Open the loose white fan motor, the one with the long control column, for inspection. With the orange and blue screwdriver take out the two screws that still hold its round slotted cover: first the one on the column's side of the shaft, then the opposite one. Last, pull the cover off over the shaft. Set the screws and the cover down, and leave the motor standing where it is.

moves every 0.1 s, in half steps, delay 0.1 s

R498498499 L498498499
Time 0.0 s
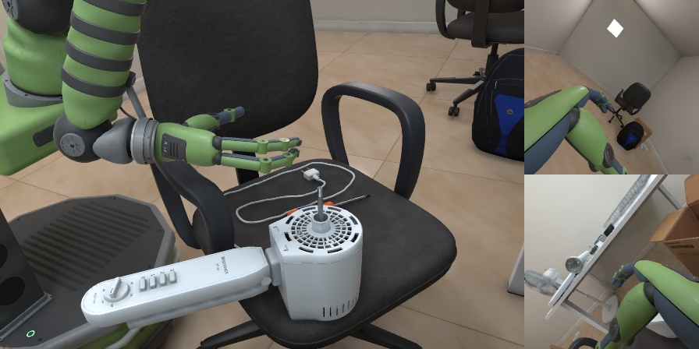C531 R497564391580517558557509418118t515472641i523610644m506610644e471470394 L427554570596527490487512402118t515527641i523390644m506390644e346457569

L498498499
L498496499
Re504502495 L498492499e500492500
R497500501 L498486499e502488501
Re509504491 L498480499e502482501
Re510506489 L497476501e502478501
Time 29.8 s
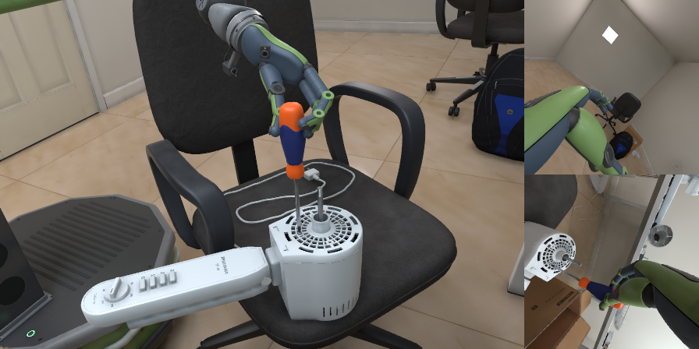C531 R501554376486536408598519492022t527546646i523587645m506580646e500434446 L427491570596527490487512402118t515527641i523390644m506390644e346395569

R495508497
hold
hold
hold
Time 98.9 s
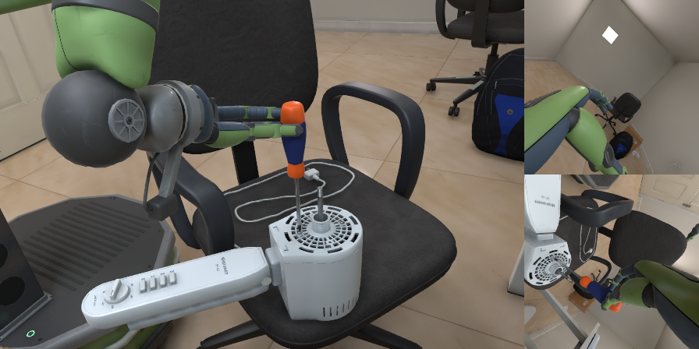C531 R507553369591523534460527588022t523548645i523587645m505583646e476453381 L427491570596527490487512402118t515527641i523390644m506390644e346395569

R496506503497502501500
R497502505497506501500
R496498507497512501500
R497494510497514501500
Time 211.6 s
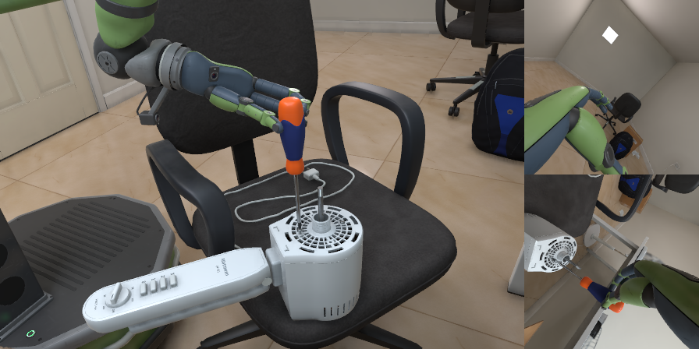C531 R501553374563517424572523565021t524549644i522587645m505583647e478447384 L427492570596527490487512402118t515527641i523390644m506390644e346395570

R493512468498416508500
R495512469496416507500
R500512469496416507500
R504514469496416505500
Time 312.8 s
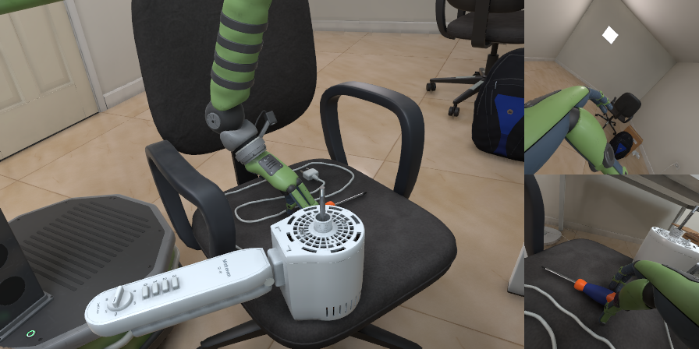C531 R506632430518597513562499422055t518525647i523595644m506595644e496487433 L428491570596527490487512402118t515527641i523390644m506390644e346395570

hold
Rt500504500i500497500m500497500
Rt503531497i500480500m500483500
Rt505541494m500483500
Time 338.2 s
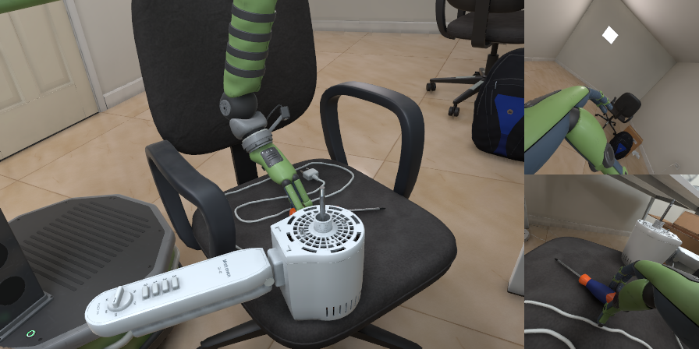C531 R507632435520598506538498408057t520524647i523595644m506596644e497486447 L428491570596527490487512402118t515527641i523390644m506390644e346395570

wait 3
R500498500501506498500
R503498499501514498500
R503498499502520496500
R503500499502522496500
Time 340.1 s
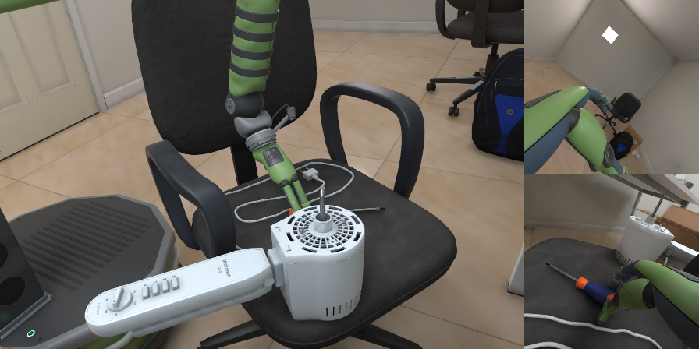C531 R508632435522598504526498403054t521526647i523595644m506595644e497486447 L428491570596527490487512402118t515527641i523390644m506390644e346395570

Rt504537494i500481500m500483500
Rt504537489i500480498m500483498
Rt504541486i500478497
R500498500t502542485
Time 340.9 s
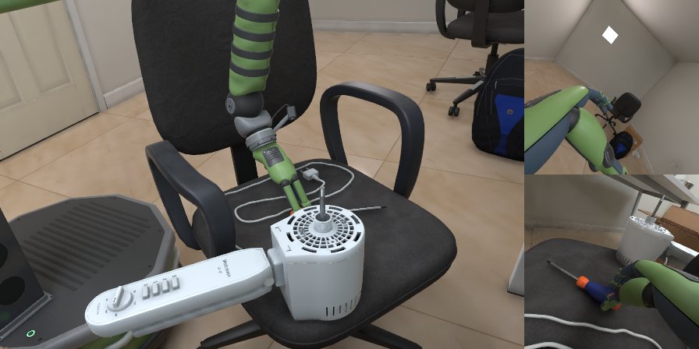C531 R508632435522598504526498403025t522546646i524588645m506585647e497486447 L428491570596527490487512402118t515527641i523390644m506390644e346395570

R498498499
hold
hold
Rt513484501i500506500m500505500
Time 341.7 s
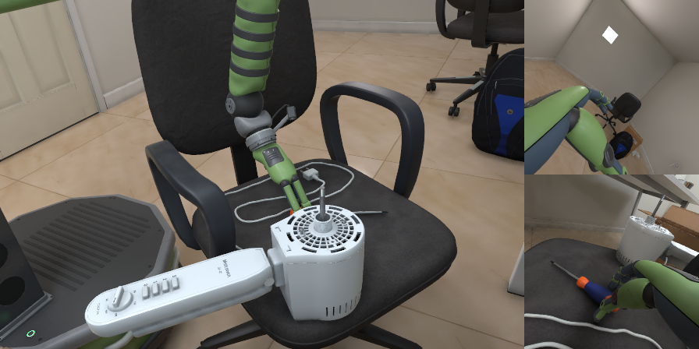C531 R508632435522598504526498403058t530523647i525597645m505596647e497486447 L428491570596527490487512402118t515527641i523390644m506390644e346395570

Rt496508500i499495499m501496498
Rt494508500m500497498
Rm500499499
hold
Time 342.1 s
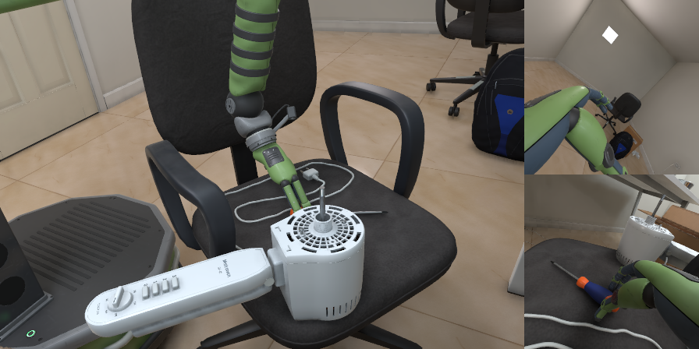C531 R508632435522598504526498403048t527528646i524592644m506592644e497486447 L428491570596527490487512402118t515527641i523390644m506390644e346395570

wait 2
Rt501528497i499482500m500483500
Rt502537494i500482500
Rt502532494i500483500m500484499
Rt502540487i500481498m500485498
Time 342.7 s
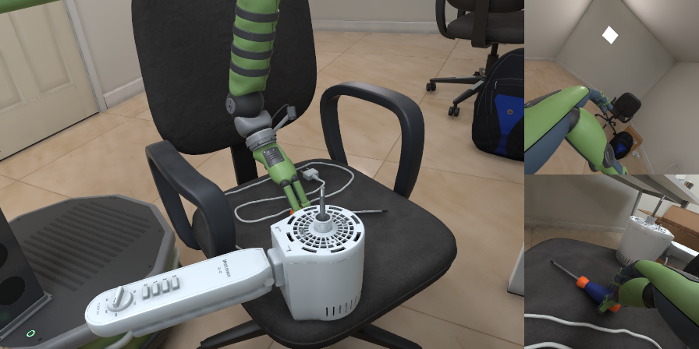C531 R508632435522598504526498403026t527542646i523585644m506581645e497486447 L428491570596527490487512402118t515527641i523390644m506390644e346395570

Rt501542486m500482497
Rt499542486
Rt497541486
Rt494540485i500478497
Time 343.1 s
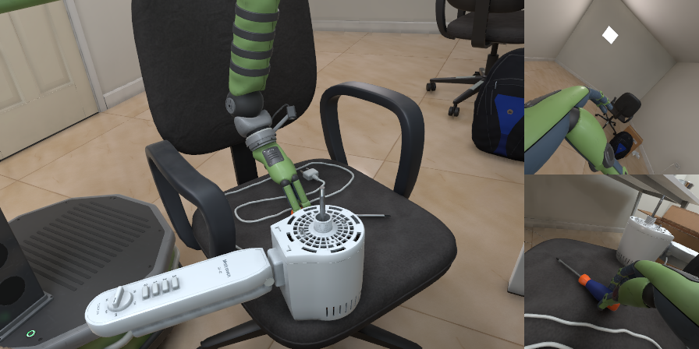C531 R508632435522598504526498404023t530546646i524587645m506581646e497486447 L428491570596527490487512402118t515527641i523390644m506390644e346395570

Rt493540485m501482495
hold
hold
R497470501
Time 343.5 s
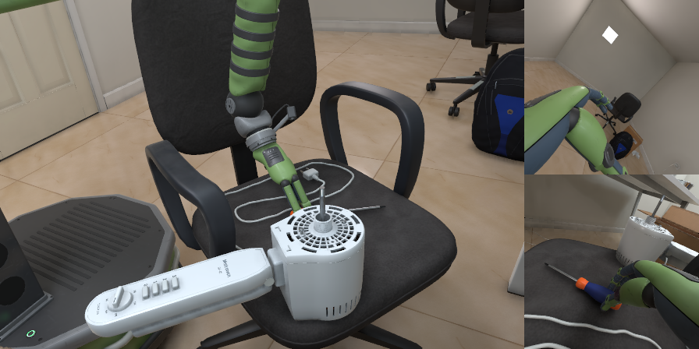C531 R508632434522598504526498403025t522545646i525587645m506584647e497486447 L428491570596527490487512402118t515527641i523390644m506390644e346395570

R497440501
R500402500499498502500e523406489
R500378496497496505500
R503360490494490513500
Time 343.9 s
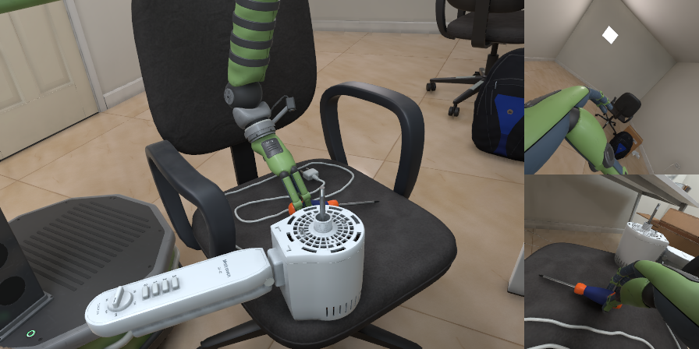C531 R508625435522598504526498404025t519545646i526586645m506585647e499480447 L428491570596527490487512402118t515527641i523390644m506390644e346395570

R503354486489482522500
R505354480484474532500
R508358475482468542500e496344522
R508362470479464548500e487350522
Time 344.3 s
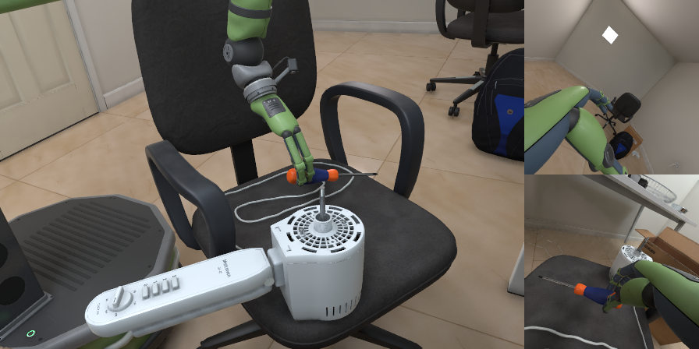C531 R508603433512599501534496406025t519545646i526586645m506585647e502456447 L428491570596527490487512402118t515527641i523390644m506390644e346395570

R508366470478462549500e479358525
R507368472478462549500e472368526
R507368472475460550500e467378526
R506370470475460550500e465390516
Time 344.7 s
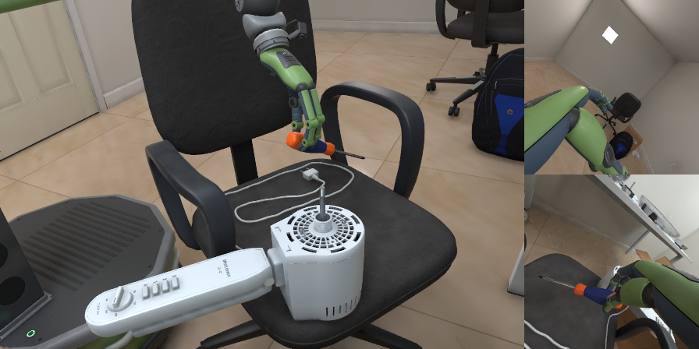C531 R508582427487598489553497415025t519545646i526586645m506585647e499433451 L428492570596527490487512402118t515527641i523390644m506390644e346395570

R504376464474460549500
R500384453470460548500
R497392443466460546500
R493400432464462542500
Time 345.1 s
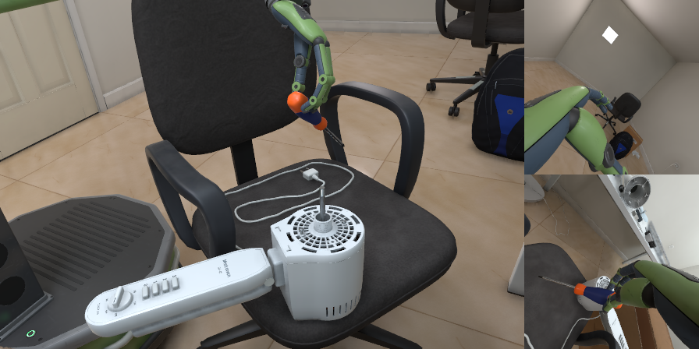C531 R508562421466589470570502429025t519545646i526586645m506585647e494416453 L428491570596527490487512402118t515527641i523390644m506390644e346395570

R490408420459462538500
R486416411456462534500
R484422405455460534500
R483424403455460534500
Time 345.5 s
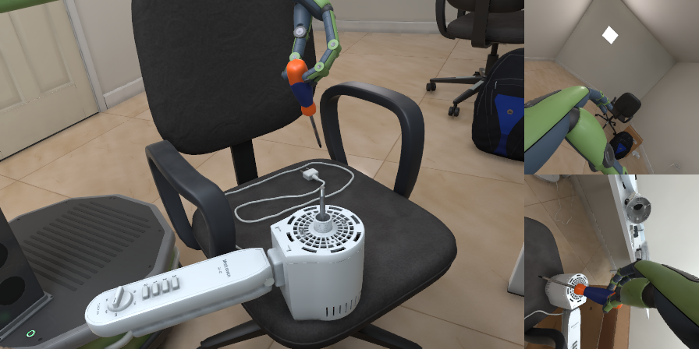C531 R507546408458572445583506444025t519545646i526586645m506585647e491409454 L428491570596527490487512402118t515527641i523390644m506390644e346395570

R484428401456460532500e498498499
R481436402456458532500
R480452404457458528500
R479488416462454524500
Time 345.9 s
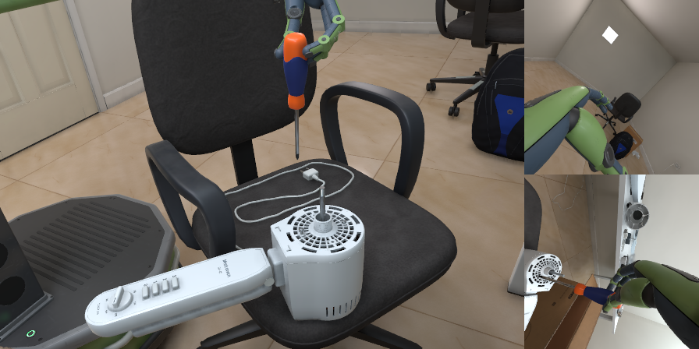C531 R505534391462548421592510462025t519545646i526586645m506585647e490408454 L428491570596527490487512402118t515527641i523390644m506390644e346395570

R480528432469450518500
R482564455481454511500
R485582475490460506500e542620500
R487580489497468501500e533608496
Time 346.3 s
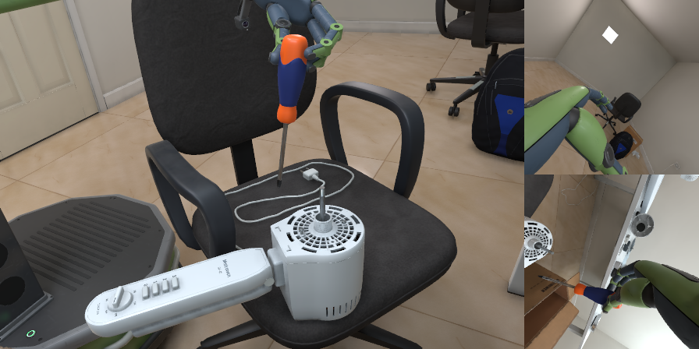C531 R503534378480528406597516484025t519545646i526586645m506585647e495420456 L428491570596527490487512402118t515527641i523390644m506390644e346395570

R490568493500474500500e524590492
R493544496
hold
R497508501
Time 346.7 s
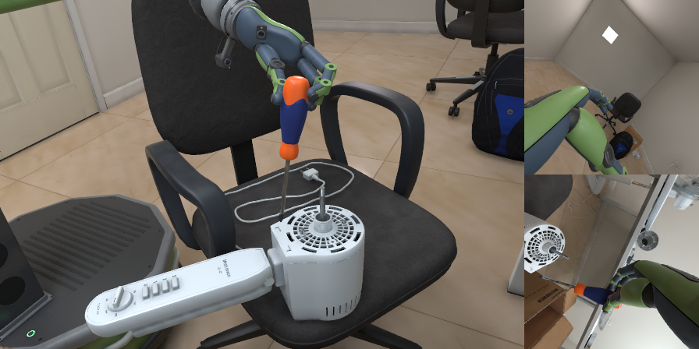C531 R503546376494526404599517499025t519545646i526586645m506585647e500435455 L428491570596527490487512402118t515527641i523390644m506390644e346395570

hold
hold
hold
Rt516528492i497482498m500483496
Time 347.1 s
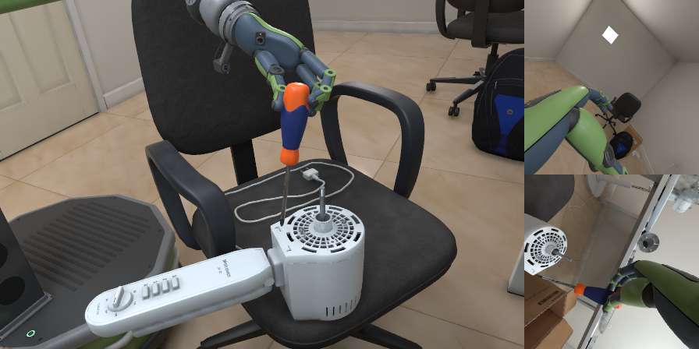C531 R503547377496527404599516500025t519545646i526586645m506585647e500436455 L428491570596527490487512402118t515527641i523390644m506390644e346395570

Rt516529491i497481498m500482495
Rt514529491m499484496
Rt506527492i499482498m500492498
Rt496523494i500483498m500496499
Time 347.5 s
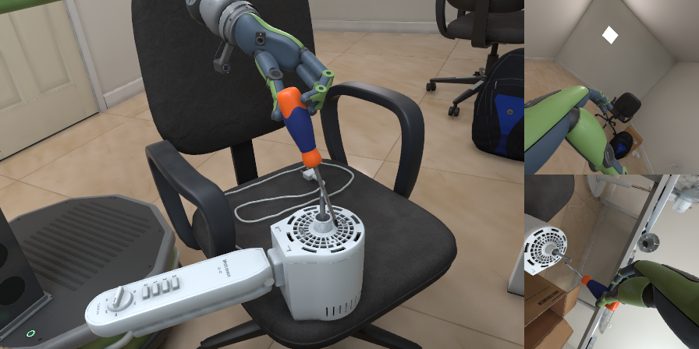C531 R503547377496527404599516500020t537546645i523586645m506577645e500436455 L428491570596527490487512402118t515527641i523390644m506390644e346395570

Rt486520496m501498499
hold
hold
Rt504525493m501490497
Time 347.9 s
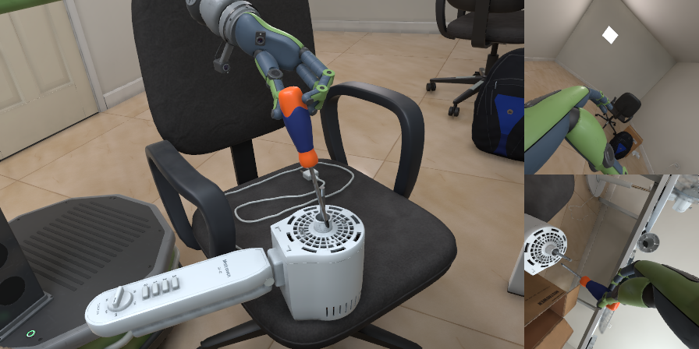C531 R503547377496527404599516500022t533546645i524586645m506579646e500436455 L428491570596527490487512402118t515527641i523390644m506390644e346395570

Rt509527492i498483498m500486496
Rt511529491m500485496
Rt503528492
Rt493526493
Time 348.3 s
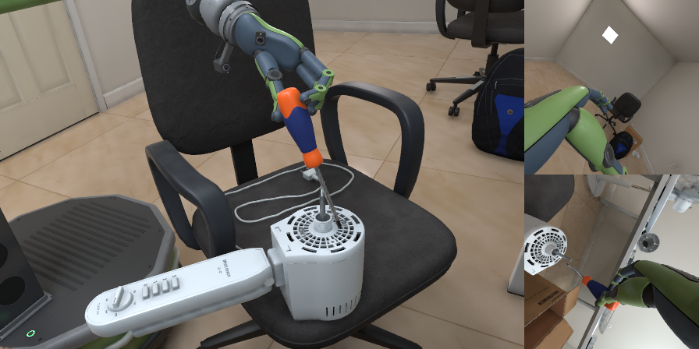C531 R503547377496527404599516500018t539547645i523586645m506575644e500436455 L428491570596527490487512402118t515527641i523390644m506390644e346395570

Rt487524494
Rt489527492i502489498m500503500
Rt491533490m501503500
Rt493534489i501486498m502499499
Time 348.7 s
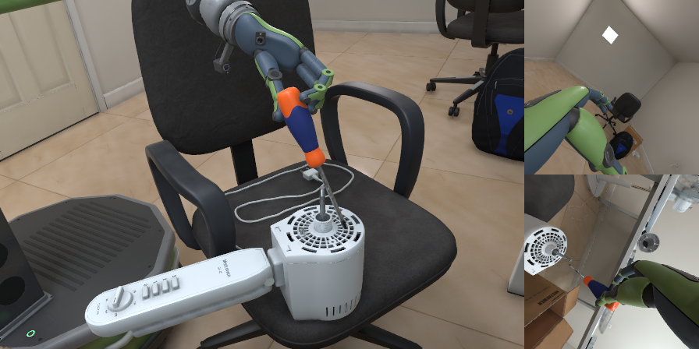C531 R503547377496527404599516500019t535548645i523587645m505578645e500436455 L428491570596527490487512402118t515527641i523390644m506390644e346395570

Rt494531490i499481498m502489497
Rm502482496
Ri499478498
hold
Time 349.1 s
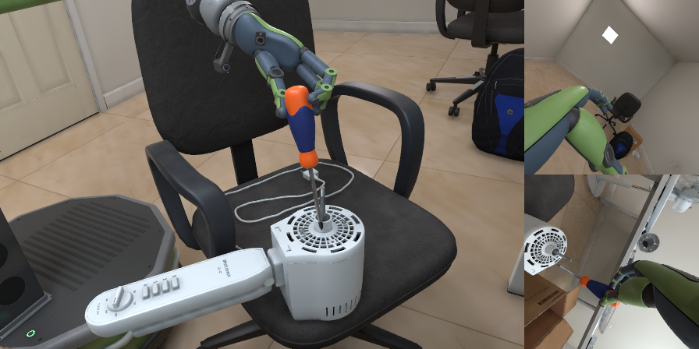C531 R503547377496527404599517500022t529551645i524592644m505586646e500436455 L428491570596527490487512402118t515527641i523390644m506390644e346395570

hold
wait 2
Rt499528491i499482499m501485497
Rt497529490i498481499m501484497
Rt496529490
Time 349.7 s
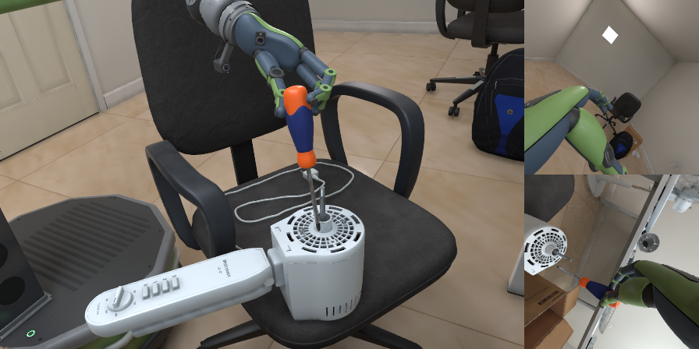C531 R503547377496527404599516500022t529550645i524590644m505584646e500436455 L428491570596527490487512402118t515527641i523390644m506390644e346395570

Rt494530490m501485497
Rt493531490i499483499
Rt495532490
hold
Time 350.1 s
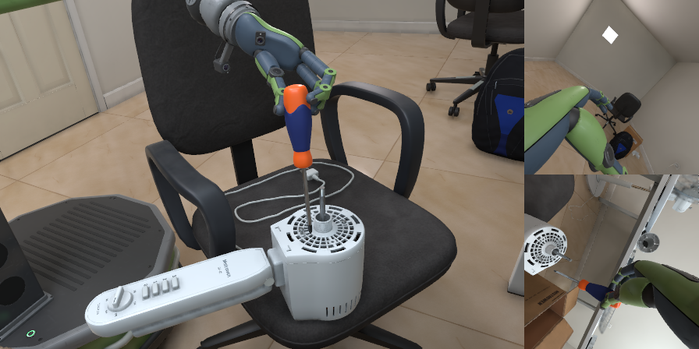C531 R503547377496527404599516500024t525548645i523589645m505585646e500436455 L428491570596527490487512402118t515527641i523390644m506390644e346395570

hold
hold
hold
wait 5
Rt510521493i499486499m501486497
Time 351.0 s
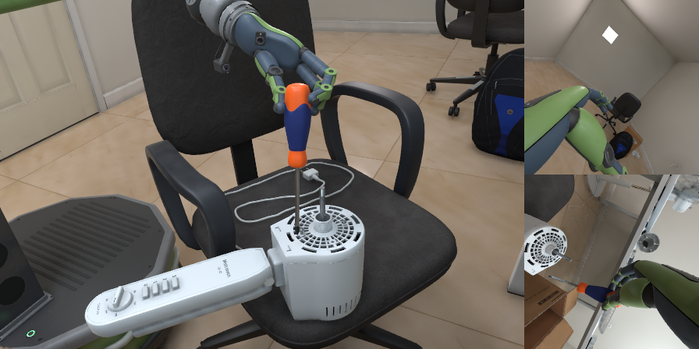C531 R503547377496527404599516500024t522548646i524589645m505586646e500436455 L428491570596527490487512402118t515527641i523390644m506390644e346395570

Rt515524491i499484498m502484496
Rt514524491m501485496
Rt505522493i499485499m501492498
Rt492519496i500487499m501497499
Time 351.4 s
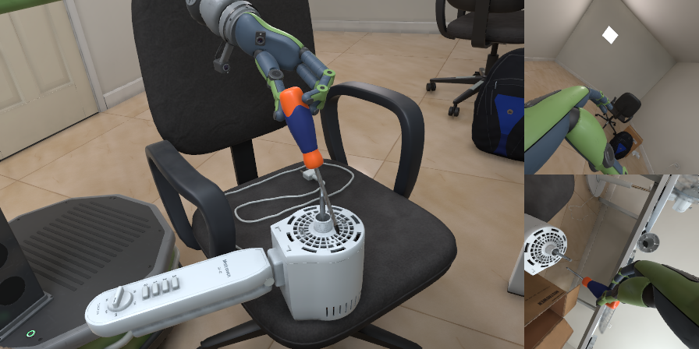C531 R503547377496527404599516500018t538549644i523588644m506578644e500436455 L428491570596527490487512402118t515527641i523390644m506390644e346395570

Rt483516497
Rt482515497i501487499
hold
Rt497522494m501488497
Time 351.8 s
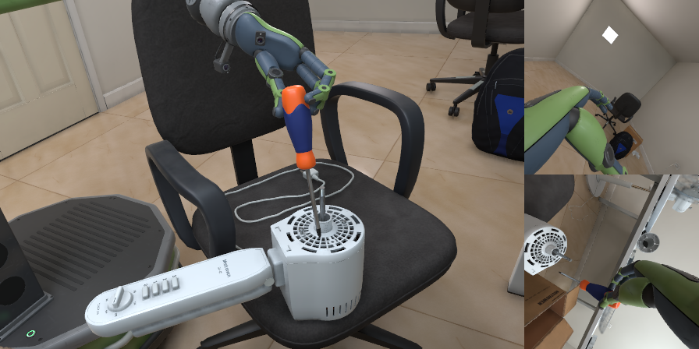C531 R503547377496527404599517500024t526547645i524588644m506583645e500436455 L428491570596527490487512402118t515527641i523390644m506390644e346395570

Rt503524493i498488499m501485497
Rt506525493m501484496
Rt505526493m500484496
Rt503526493i498487499
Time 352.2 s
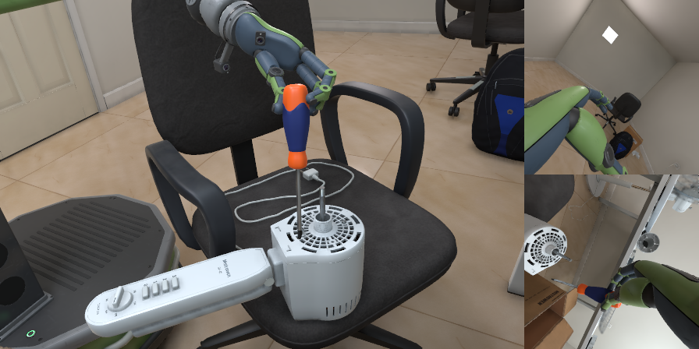C531 R503547377496527404599516500024t524546645i525587644m506584645e500436455 L428491570596527490487512402118t515527641i523390644m506390644e346395570

Rt501527492m500485496
R496482500
R493454501
R491422509503502499500
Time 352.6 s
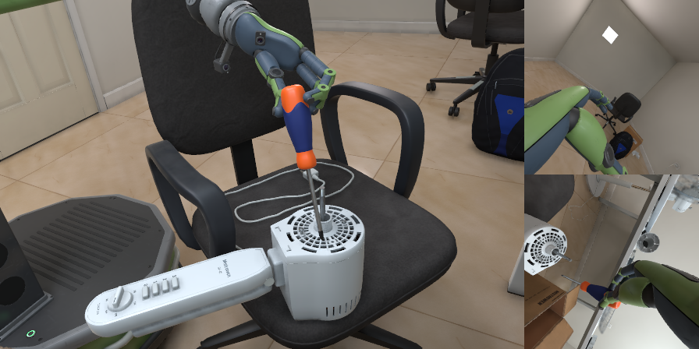C531 R503547377496527404599517500022t530547644i523588644m505580644e500436455 L428491570596527490487512402118t515527641i523390644m506390644e346395570

R489396522508506497500
R491402540519514494500
R498434559530522488500e446366487
R506474574540530486500
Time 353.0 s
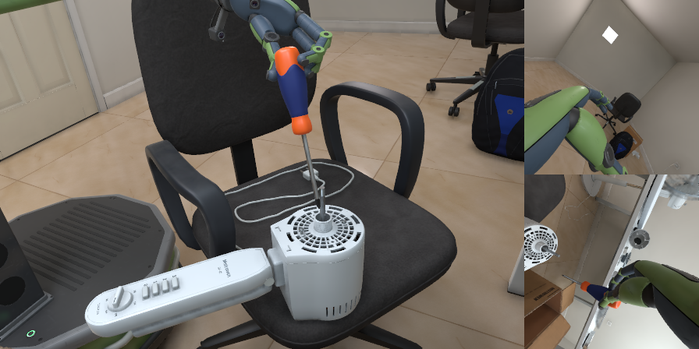C531 R502535379494529404599516499022t530547644i523588644m505580644e495419455 L428491570596527490487512402118t515527641i523390644m506390644e346395570

R513506582545534484500
R515524583548534483500
R516532581548534483500
R514534580549534482500
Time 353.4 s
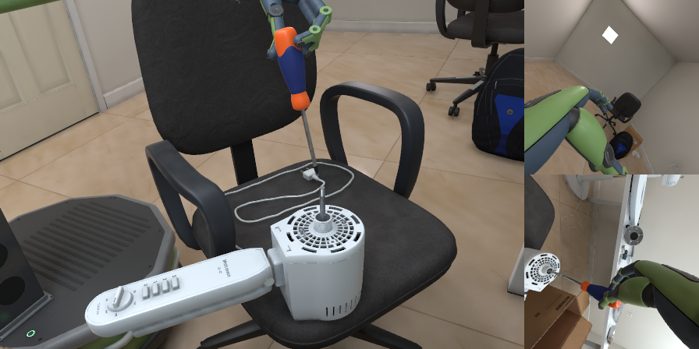C531 R502533392481552417598510484022t530547644i523588644m505580644e488405453 L428491570596527490487512402118t515527641i523390644m506390644e346395570

R513536578549536482500
R512542575550536480500
R511548568548534479500
R509556560546534474500
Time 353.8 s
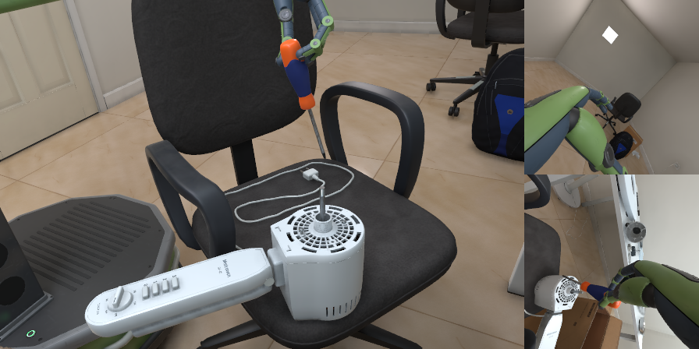C531 R504541406473574438594507468022t530547644i523588644m505580644e486401451 L428491570596527490487512402118t515527641i523390644m506390644e346395570

R505564554544534470500e518530467
R502572546541534467500
R499578538538534463500
R498584532537534460500
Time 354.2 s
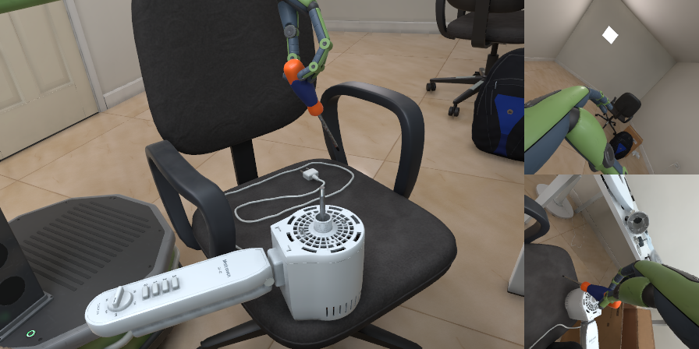C531 R506550415475588460589504454022t530547644i523588644m505580644e488405447 L428491570596527490487512402118t515527641i523390644m506390644e346395570

R495588529535534459500
R494590526534534459500
R492592525534532457500e536612444
R492594525533534456500e533624442
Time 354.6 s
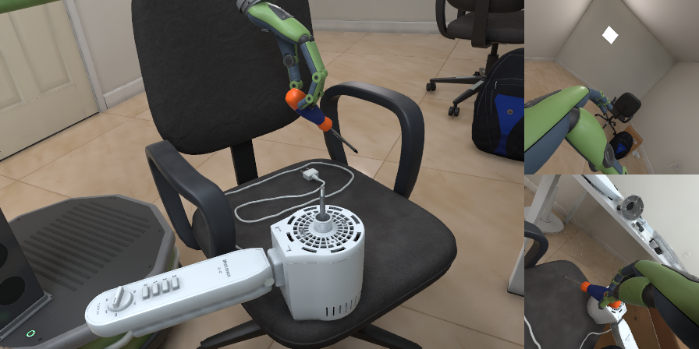C531 R507566423492598484577496437022t530547644i523588644m505580644e494418440 L428491570596527490487512402118t515527641i523390644m506390644e346395570

R490594524533534456500
R492596525533534456500
R491596527533534456500
R491600527534534457500
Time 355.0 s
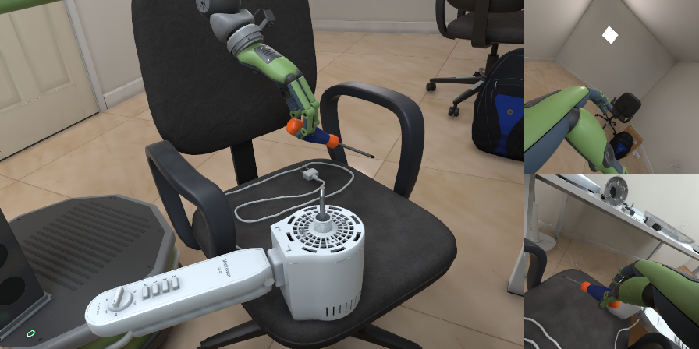C531 R507581427514599501563492423022t530547644i523588644m505580644e499438432 L428491570596527490487512402118t515527641i523390644m506390644e346395570

R491606527534534459500e493662454
R492616525531532459500e484670463
R491626522527528462500e474674472
R491628518521522470500
